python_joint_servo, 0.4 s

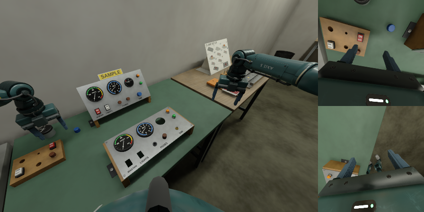R joints 97 39 -103 58 -80 86 -139, 591 -334 166, -1 0 -100, -39 -92 0, 94. L joints 101 75 -111 92 -87 79 -124, 437 459 111, -1 -1 -100, 65 -76 0, 74. Torso joints 449. Base. Head 0 40. Camera 114 0 527, 77 0 -64, 0 -100 0
right.servo_j([1.701, 0.676, -1.806, 1.007, -1.398, 1.506, -2.430])
right.gripper.move(0.094)
left.servo_j([1.757, 1.305, -1.941, 1.599, -1.517, 1.383, -2.162])
left.gripper.move(0.074)
torso.move(0.449)
base.move(0.000, 0.000, 0.000)
head.move(-0.002, 0.698)

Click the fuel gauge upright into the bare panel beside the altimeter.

right.servo_j([1.697, 0.675, -1.807, 1.005, -1.399, 1.502, -2.430])
left.servo_j([1.636, 1.127, -1.955, 1.000, -1.368, 1.317, -2.095])
torso.move(0.451)
